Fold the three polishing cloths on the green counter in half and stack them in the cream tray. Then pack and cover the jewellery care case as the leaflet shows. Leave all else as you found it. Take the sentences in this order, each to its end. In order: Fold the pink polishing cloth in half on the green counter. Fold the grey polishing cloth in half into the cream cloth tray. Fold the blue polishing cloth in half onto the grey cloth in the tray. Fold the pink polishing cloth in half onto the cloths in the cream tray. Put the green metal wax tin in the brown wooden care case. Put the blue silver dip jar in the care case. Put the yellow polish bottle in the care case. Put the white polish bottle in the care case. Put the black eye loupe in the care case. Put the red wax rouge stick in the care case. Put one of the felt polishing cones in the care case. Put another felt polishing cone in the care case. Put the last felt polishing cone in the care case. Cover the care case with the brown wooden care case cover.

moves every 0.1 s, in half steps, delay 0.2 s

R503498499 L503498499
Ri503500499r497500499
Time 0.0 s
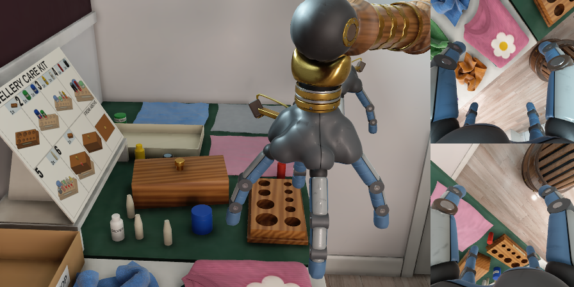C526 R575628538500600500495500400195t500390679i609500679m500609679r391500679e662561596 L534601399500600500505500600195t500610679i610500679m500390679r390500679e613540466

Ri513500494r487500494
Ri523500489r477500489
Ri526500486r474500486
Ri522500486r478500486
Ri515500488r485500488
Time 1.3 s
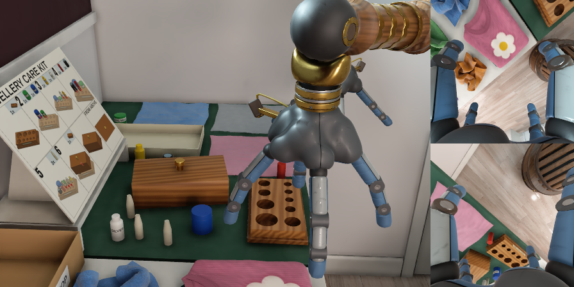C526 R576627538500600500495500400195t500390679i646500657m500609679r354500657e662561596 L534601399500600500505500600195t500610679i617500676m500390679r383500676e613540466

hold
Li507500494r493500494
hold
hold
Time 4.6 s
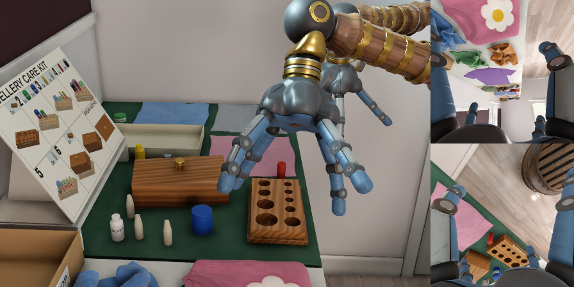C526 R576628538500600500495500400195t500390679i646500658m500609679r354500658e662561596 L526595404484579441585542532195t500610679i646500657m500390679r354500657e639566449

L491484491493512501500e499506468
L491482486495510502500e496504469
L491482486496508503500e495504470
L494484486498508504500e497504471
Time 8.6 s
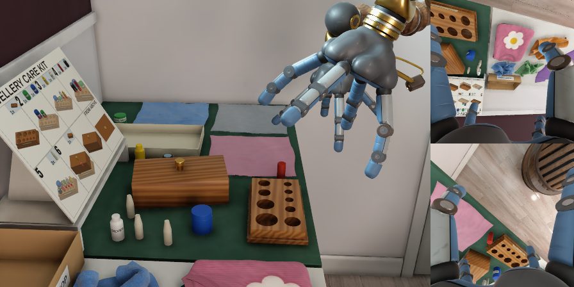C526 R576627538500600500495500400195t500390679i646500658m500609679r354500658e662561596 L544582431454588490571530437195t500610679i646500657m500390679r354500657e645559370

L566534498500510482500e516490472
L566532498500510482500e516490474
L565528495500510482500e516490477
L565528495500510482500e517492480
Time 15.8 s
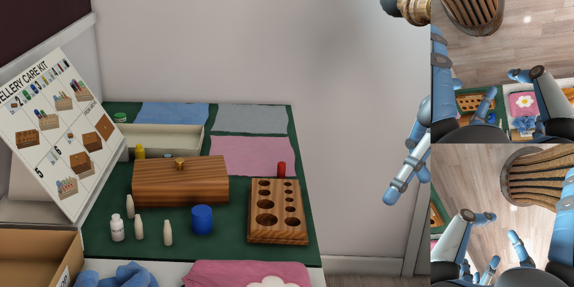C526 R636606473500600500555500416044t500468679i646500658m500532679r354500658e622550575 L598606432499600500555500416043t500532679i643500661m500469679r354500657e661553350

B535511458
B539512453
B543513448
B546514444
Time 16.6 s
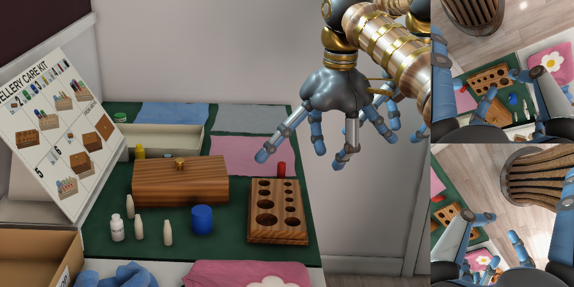C526 R604606488500600500530500405044t500468679i646500658m500532679r354500658e617550590 L555606458500600500531500405043t500532679i643500661m500469679r354500657e593553363

B554516434
L504498500500500500500 B554515435
B553515436
B552515438
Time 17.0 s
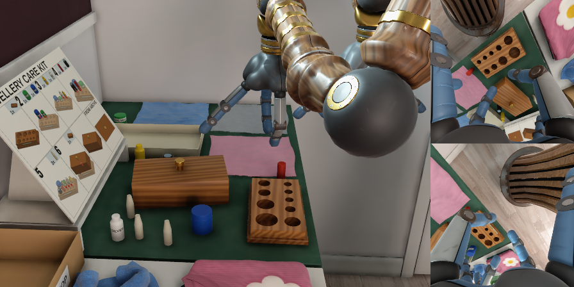C526 R580607507500600500508500400044t500468679i646500658m500532679r354500658e617550602 L527606489500600500508500400043t500532679i643500661m500469679r354500657e548553384

B550515440
B547514444
B543513448
B539512452
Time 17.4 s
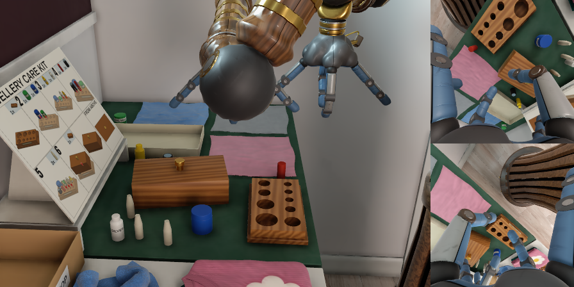C526 R565607526500600500489500401044t500468679i646500658m500532679r354500658e618550613 L509606519500600500490500401043t500532679i643500661m500469679r354500657e509553412

B535510457
B530509463
B525508470
B520507476
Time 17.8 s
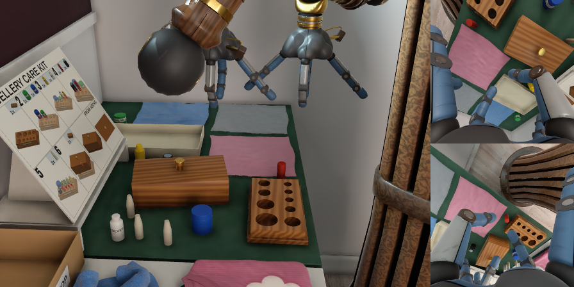C526 R556607541500600500477500403044t500468679i646500658m500532679r354500658e621550621 L500606540500600500477500403043t500532679i643500661m500469679r354500657e483553439

B515505483
B509503489
hold
hold
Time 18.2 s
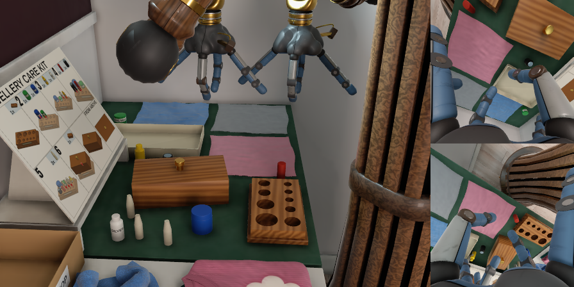C526 R552607551500600500469500405044t500468679i646500658m500532679r354500658e623550625 L495606555500600500469500405043t500532679i643500661m500469679r354500657e471553454

hold
hold
hold
hold
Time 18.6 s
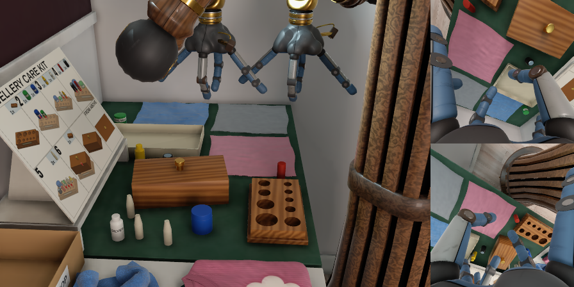C526 R552606551500600500469500405044t500468679i646500658m500532679r354500658e623550625 L496606555500600500469500405043t500532679i643500661m500469679r354500657e470553456

R503504499 L503504499
R504516497e502516501 L504516497e499518502
R504532497e500534500 L504530497e501536503
R504544500e502542501 L503542499e501544503
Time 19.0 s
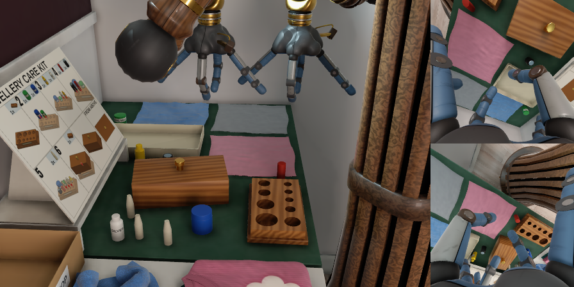C526 R552607551500600500469500405044t500468679i646500658m500532679r354500658e623550625 L496607555500600500469500405043t500532679i643500661m500469679r354500657e470553456

R502548501e504540502 L502548501e499542502
R502546501e502540501 L503546499e499540502
R503542499e502540501 L503542499e499540502
R504538497e500540500 L503538499e501540503
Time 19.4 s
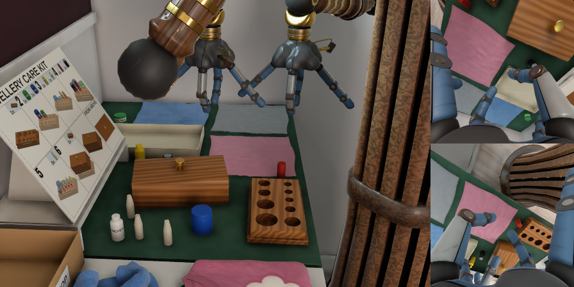C526 R552618551500600500469500405044t500468679i646500658m500532679r354500658e623558625 L496617555500600500469500405043t500532679i643500660m500469679r354500657e470561455

R504536497e499538502 L503536499e501540503
R503534499e499538502 L504534500e500540504
R503526499e499538502 L504526500e499540506
R503512499e499524502 L503512499e497526505
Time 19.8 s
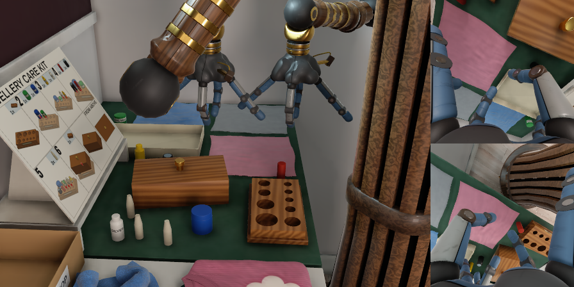C526 R552626551500600500469500405044t500468679i646500658m500532679r354500658e623567625 L496626555500600500469500405043t500532679i643500660m500469679r354500657e470570455

Le498510504
hold
hold
R503504504 L505502503e492494507
R502508510 L507506508e482488513
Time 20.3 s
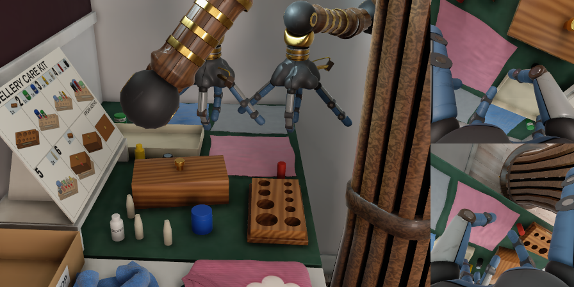C526 R552629551500600500469500405044t500468679i646500658m500532679r354500658e623572625 L496629555500600500469500405043t500532679i643500660m500469679r354500657e470576456

R501514516500498500500 L508512515500498500500e476486521
R500520522 L510520521e486496527
R500524527500498500500 L513524523500498500500
R501528528 L515528523
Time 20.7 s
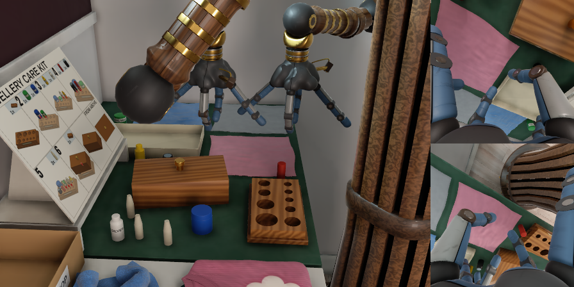C526 R552630552500600500469500405044t500468679i646500658m500532679r354500658e624571626 L496630556500600500469500405043t500532679i643500660m500469679r354500657e467574458

R501530525499498502500 L513530523500498500500
R500532522 L512530520
R502532519500498500500 L512532515502498501500
R503532513 L510534512
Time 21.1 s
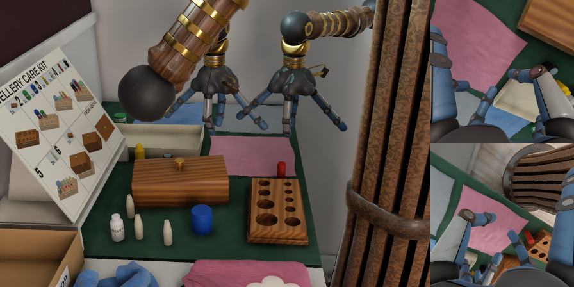C526 R551637559500600500471500404044t500468679i646500658m500532679r354500658e628569629 L499637562500600499471500404043t500532679i643500660m500469679r354500657e468576464

R501534507 L507532508
R501534503 L505534503
R502536501 L506536501
R503536499 L504534500
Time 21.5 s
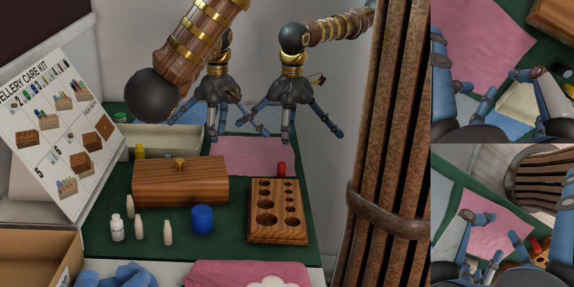C526 R551643562500600500472500404044t500468679i646500658m500532679r354500658e630569630 L500643565500600500472500404043t500532679i643500660m500469679r354500657e470578466

R503534499 L503532499
R502528501 L503528499
R502520501 L503520499
R503512499 L503512499
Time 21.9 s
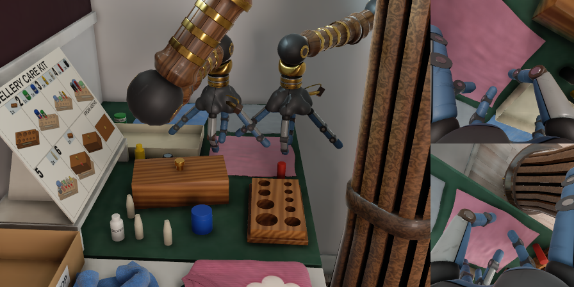C526 R551653562500600500472500404044t500468679i646500658m500532679r354500658e630571628 L501652566500600500472500404043t500532679i643500660m500469679r354500657e471579466

hold
hold
hold
hold
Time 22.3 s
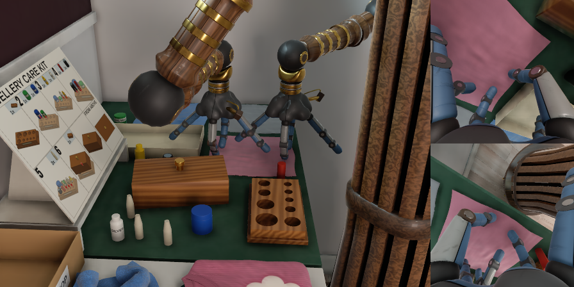C526 R551656562500600500472500404044t500468679i646500658m500532679r354500658e630571628 L501656566500600500472500404043t500532679i643500660m500469679r354500657e471579466

L501500498
R504498500
hold
L503498499
R501500498
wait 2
R503502499 L503500499
R503504499 L503502499
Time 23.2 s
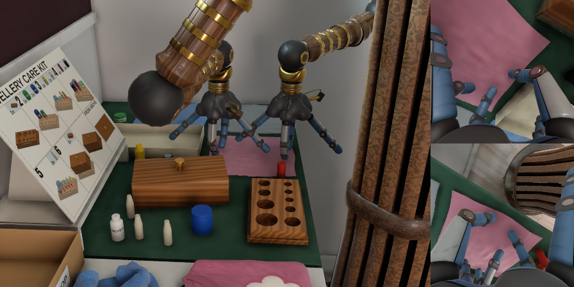C526 R551656562500600500472500404044t500468679i646500658m500532679r354500658e630571628 L501656566500600500472500404043t500532679i643500660m500469679r354500657e471579466

R503504499
R503504499 L501502498
R503506499 L501502498
R503506499 L503502499
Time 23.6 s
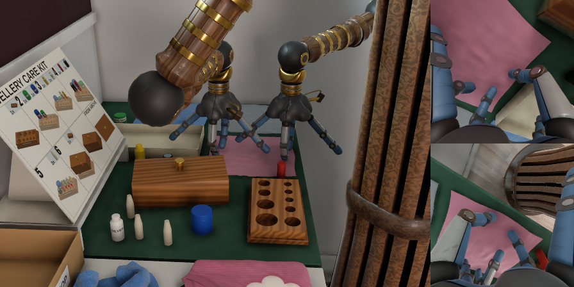C526 R551656562500600500472500404044t500468679i646500658m500532679r354500658e630571628 L501656566500600500472500404043t500532679i643500660m500469679r354500657e472579466

R501506498
L502500501
L500502500
R503504499t500499500
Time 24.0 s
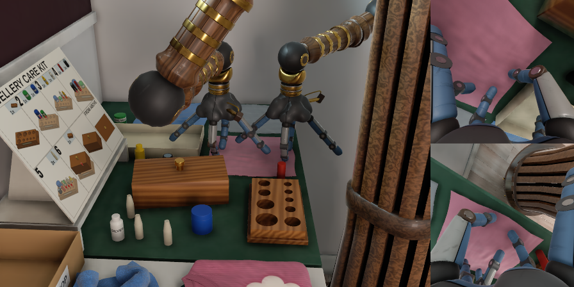C526 R551657562500600500472500404044t500469679i646500658m500532679r354500658e630571628 L501657566500600500472500404043t500532679i643500660m500469679r354500657e472579466

Rm500499500
Rt500499501
Rt500499501 Lm500499500
hold
hold
L501502498t500501500
Rt500498501
hold
hold
Lt500501501
L500504500
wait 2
Rt500504501m500495500 Lt500496500i503500497m500504500
L501502498
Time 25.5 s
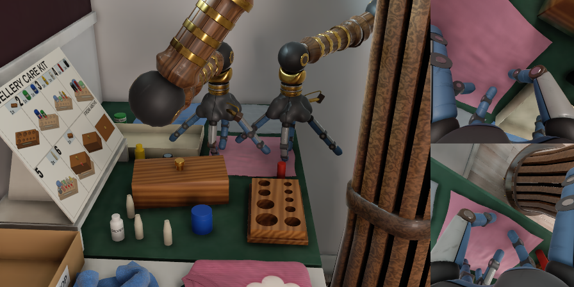C526 R551657562500600500472500404044t500469678i646500658m500532679r354500658e630571628 L501657566500600500472500404043t500531679i643500660m500468679r354500657e472579466

Rt500502500m500495500 Lt500500501m500505500
R502504496t500499500m500494500 Lt500501500m500505500
Rm500494500 L502504501m500506500
Rt500499500m500494500 Lm500506500
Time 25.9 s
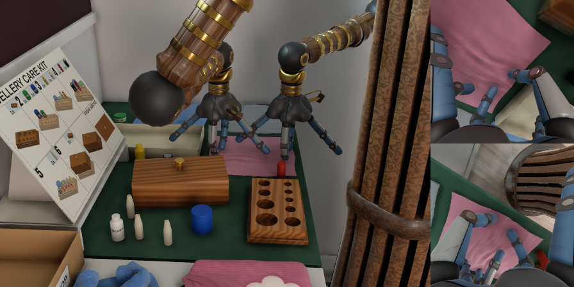C526 R551657563500600501471501404038t500471679i646500658m500528679r354500658e630571628 L501657565500600500472500404039t500530679i642500661m500471679r354500657e472579466

Rm500493499 Lt500498499m500502499
Rm500493499 Lt500485494i502500498m500519490r504500503
Rm500492499 Lt500474486i499500501m500535477r507500506
Rm500493499 L501502498t500468481i495500504m500541469r508500506
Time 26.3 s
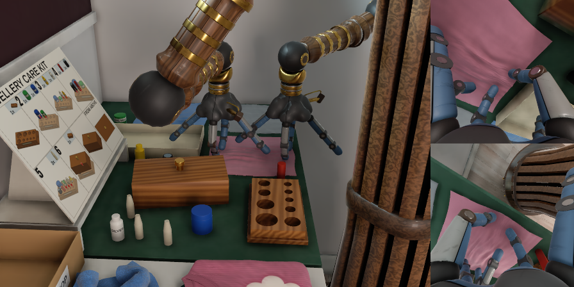C526 R551657562500600500472500404037t500468680i646500658m500525680r354500658e630571628 L501657566500600500472500404039t500532679i642500661m500473680r354500657e472580466

Rm500492499 Lt500480487i493500505m500527479r508500506
R503500499m500492498 Lt500514509i507500494m500480514r494500495
Rm500491498 Lt500511509m500483514
Rm500493499 Lt500507507m500485512
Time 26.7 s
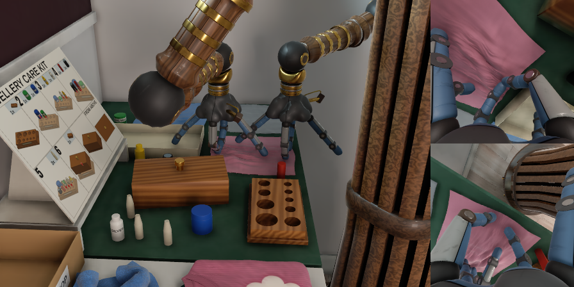C526 R551657562500600500472500404031t500468679i646500658m500519680r354500658e631571628 L501657565500600500472500404000t500512670i635500666m500499665r363500665e472580466

Rm500495500 Lt500494503m500496505
Rm500495500 Lt500488501i501500499m500502501
Rm500494501 Lt500488500m500503501
Rm500493502 Lm500505500
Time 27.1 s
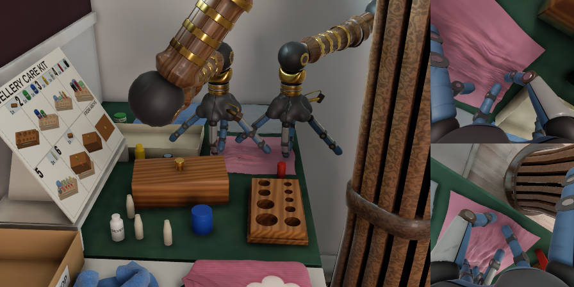C526 R551657562500600500472500404022t500469679i646500658m500510679r354500658e630571628 L501657565500600500472500404013t500517679i646500658m500484679r354500658e472579466

R502502501m500493500 Lt500494499m500505500
Rt500509496i499500501m500487491r501500501 L503504499t500494501m500501500
Rt500521489i496500504m500471476r504500504 Lt500494501
R502504501t500530482i492500507m500461462r508500507 Lt500486491i497500502m500520488r504500503
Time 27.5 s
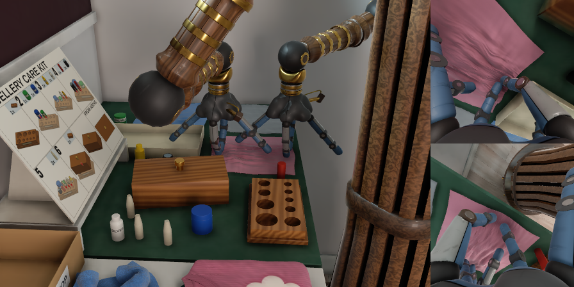C526 R551656562500600499472499404016t500469679i646500658m500505681r354500658e630571628 L501657566500600501472501404000t500507679i646500658m500487679r354500658e472579466

Rt500524485i491500507m500470470r509500507 Lt500476480i494500505m500537474r507500506
Rt500495504i503500497m500511510r497500497 L502504501t500470472i492500506m500545462r508500506
R503502499t500497504m500510509 Lt500469474i492500506m500543463r508500506
Rm500513506 Lt500469475i492500506r508500506
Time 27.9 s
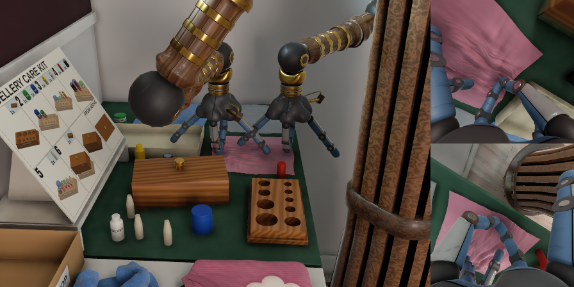C526 R551657562500600500472500404000t500479675i638500665m500492671r362500665e630571628 L501657565500600500472500404000t500504679i642500661m500491678r359500661e472579466

R503502499t500501502m500505503 L503502499i492500506r508500505
Rt500503501 Li492500505r508500505
Rt500503501i501500499r499500499 Li492500505r508500505
R502504496 L503504499i492500505r508500505
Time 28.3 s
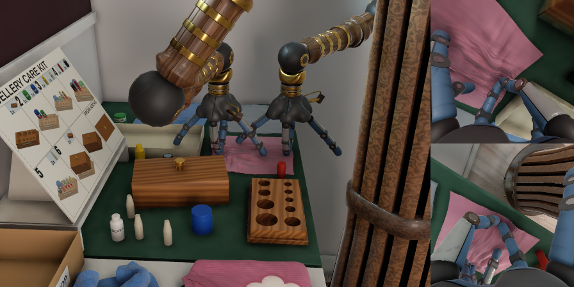C526 R551657562500600500472500404002t500478678i645500658m500500678r355500658e630571628 L501657566500600500472500404000t500504678i632500668m500492677r369500668e472579466

R502502496t500512494i497500503m500484491r503500503 Li492500505r509500505
Rt500523485i493500506m500466475r507500506 Li491500505r509500504
Rt500529479m500456461 Lr507500504
Ri492500506r508500506 L503502499r505500502
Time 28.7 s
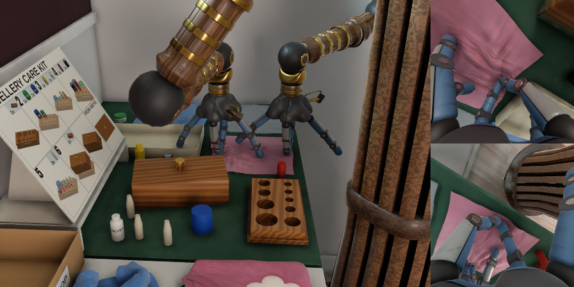C526 R551657562500600500472500404000t500483678i645500659m500497678r355500659e630571628 L501657566500600500472500404000t500504678i623500674m500491677r378500674e472579466

Ri492500506r508500506 Li497500501
R501502498i492500506r508500506
Ri492500505r508500505 Li498500501
Ri492500505r508500505
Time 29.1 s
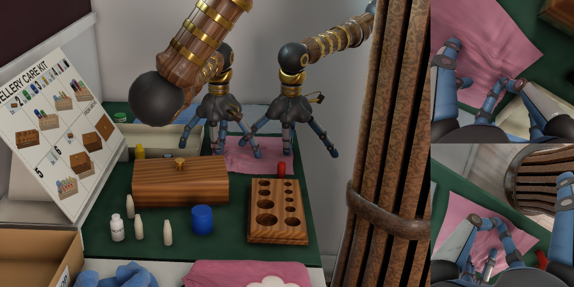C526 R551657562500600500472500404000t500484677i635500666m499496677r365500666e630571628 L501657566500600500472500404000t500504678i617500677m500492677r384500677e472580466

Ri492500505r508500505
Ri492500505r508500505
Ri493500504r507500504
hold
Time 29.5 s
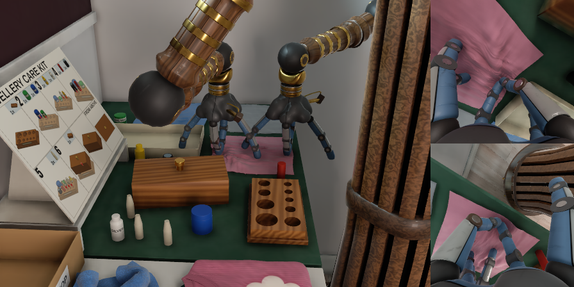C526 R551657562500600500472500404000t500484677i625500673m500496677r375500673e630571627 L501657566500600500472500404000t500504678i616500677m500492677r384500677e472579466

R503500499
R503496499i498500501r502500501 L503500499
R500492500 L503494499
R500486500 L501486498
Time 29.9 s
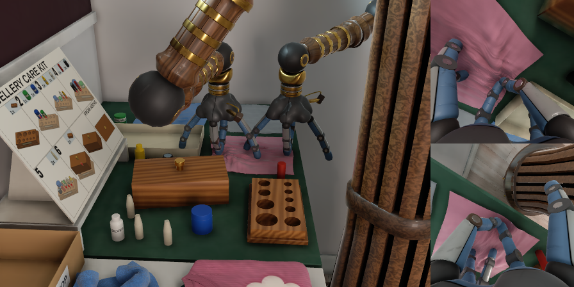C526 R551657562500600500472500404000t500484677i620500676m499496677r380500676e630571627 L501657566500600500472500404000t500504678i616500677m500492677r384500677e472579466

R503480499i499500500r501500500 L501480498
R503478499t500498502i527500481m501505502r473500481 L503478499
Rt500500502m501506503 L502486501m500541464
Rt500501502m501509501
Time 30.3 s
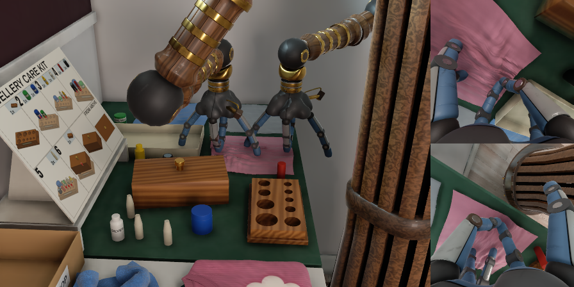C526 R551654562500600500472500404000t500484677i619500676m499496677r381500676e630571628 L501654565500600500472500404000t500504678i616500677m500492677r385500677e471579466

R502500501t500504501m500506500 Lt500470475
Rt500505500m500511499 Lt500471476
Rt500498500m500515500 Lt500482483i505500497m500530475r494500498
Rt500490500m500519501 Lt500509496i517500491m500497494r485500492
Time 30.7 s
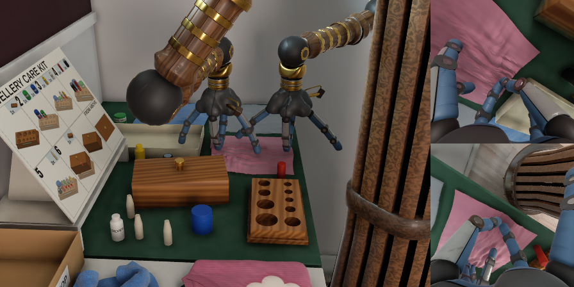C526 R551653562500600500472500404000t500484679i645500658m500503679r355500658e630570628 L501653566500600500472500404000t500504678i616500677m500492677r385500677e471579466

R503500499t500484500m500520501 Lt500532501i524500486m500465503r478500487
R503502499t500483500m500520501 L502500501t500539502i516500490m500466503r480500486
R502504501500498500500t500483500m500519500 L502502501500498500500t500530503i513500490m500465506r485500490
Rt500483500m500519500 L502504501t500515501i510500492r491500493
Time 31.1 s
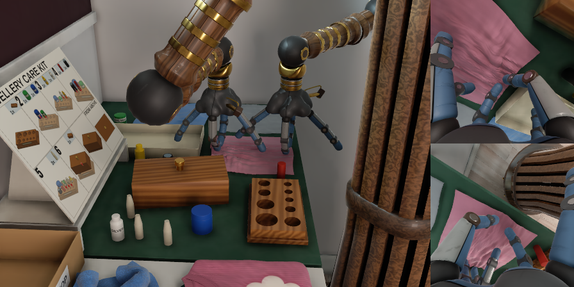C526 R551653562500600500472500404030t500474679i646500657m500524679r354500657e630570629 L501653566500600500472500404025t500523677i634500667m500478676r368500668e471579466

R500502500 Lt500505500m500491501r494500495
R500502500 L502502501m500497500r498500498
R502504501500498500500 L502502501500498500500r497500497
R502504501 L502502501t500499500m500501500r497500497
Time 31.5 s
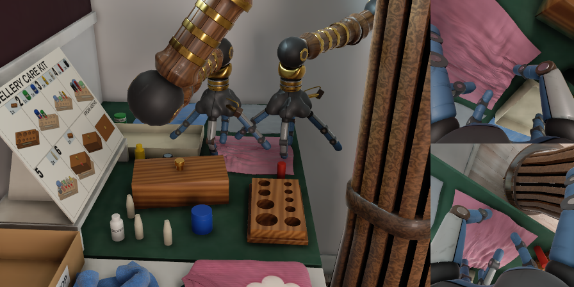C526 R551654562500600500472500404069t500455679i646500657m500544679r354500657e630570629 L501654566500600500472500404073t500546679i645500658m500454679r358500661e471579466

R502502501 Lr495500496
R502502501 L502502501r497500497
R502504501500498500500 L502502501500498500500
R500504500 L502502501r495500496
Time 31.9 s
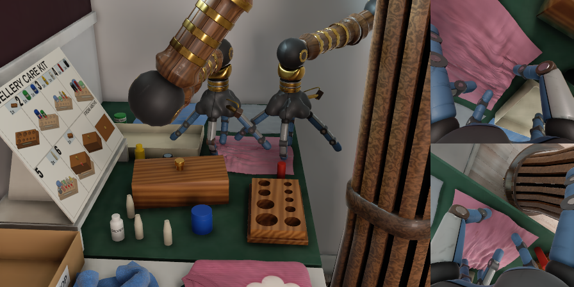C526 R551655563500600500473500404071t500455679i646500657m500546679r354500657e630570629 L501655566500600500473500404072t500546679i646500658m500454679r358500661e472579466

R500502500 L500502500r495500496
R502502501
R502500501501498503500 L503500499
L503500499502498501500
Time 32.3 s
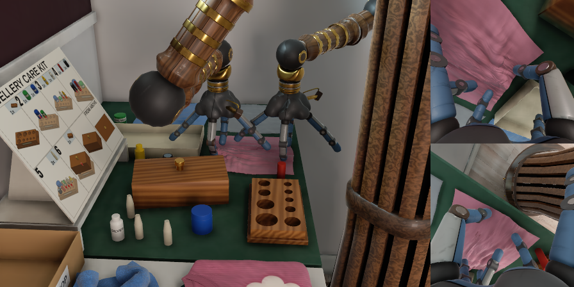C526 R551655563501600500474500403071t500455679i646500657m500546679r354500657e629570629 L501655567500600500474500403071t500546679i646500658m500454679r357500660e472580467

R503500499500500500500
hold
L503500499
hold
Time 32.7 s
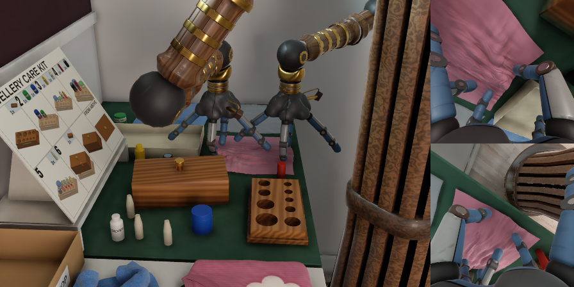C526 R551656563500600500475500403071t500455679i646500657m500546679r354500657e630570629 L501656567500600501475501403071t500546679i646500658m500454679r354500658e472580466

hold
R503500499 L503500499
R503504499 L503504499
R501506498 L503506499
R501504498 L503506499
R503504499 L501504498
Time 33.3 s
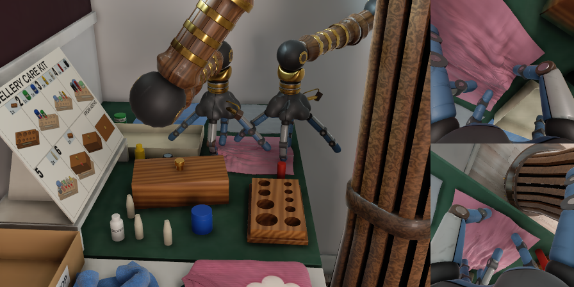C526 R551656563500600500475500403071t500455679i646500657m500546679r354500657e630570629 L501656567500600501475501403071t500546679i646500658m500454679r354500658e472580466

R502506501 L503506499
L503506499500500500500
Lt500501501
L501504498
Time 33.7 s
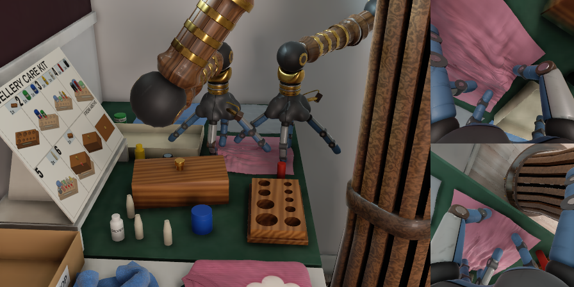C526 R551657563500600500475500403072t500455679i646500657m500546679r354500657e629570629 L501657567500600500475500403071t500545678i646500658m500454679r354500658e472580466

hold
Rt500499500
Rm500500501
hold
Lt500502501
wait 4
R503506499 Lm500501501
Rt500500501
hold
Lt500502501
Rt500501500m500499500 Lt500500501m500503500
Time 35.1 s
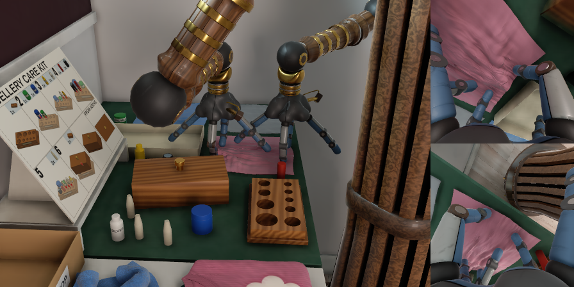C526 R551657563500600500475500403072t500454679i646500657m500545679r354500657e630570629 L501657567500600500475500403071t500545679i646500658m500454679r354500658e472580467

Rt500504499i500500501m500494499r500500501 Lt500493498i499500501m500511497r501500501
Rt500516494i496500504m500478492r504500504 Lt500484494i496500504m500524491r505500504
R502504501t500526489i492500506m500463483r508500506 Lt500477491i492500506m500532486r507500506
Rt500527488i492500506m500464482r508500506 Lt500503501i500500499m500493502r499500499
R501502498t500488505i504500497m500516507r496500497 Lt500512505i504500496m500482507
